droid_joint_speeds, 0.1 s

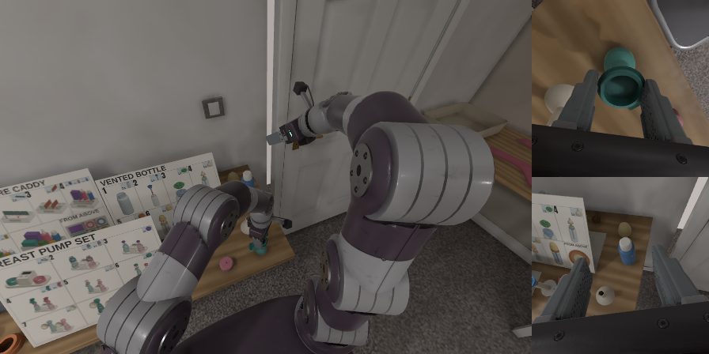R joints 27 3 -4 115 56 42 97, 491 -270 448, 72 26 -64, 34 -94 2, 64. L joints -48 50 10 81 0 39 93, 376 -161 88, -1 1 -100, -71 71 1, 46. Torso joints 748. Base. Camera 17 -33 805, 65 -26 -71, -38 -93 0

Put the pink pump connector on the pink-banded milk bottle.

[-0.18, 0.09, 0.12, 0.01, -0.06, 0.03, -0.91, 0.31, 0.04, -0.30, 0.02, 0.23, 0.06, 0.04, 0.00, 0.62, 0.000, 0.000, 0.000, 0.00]
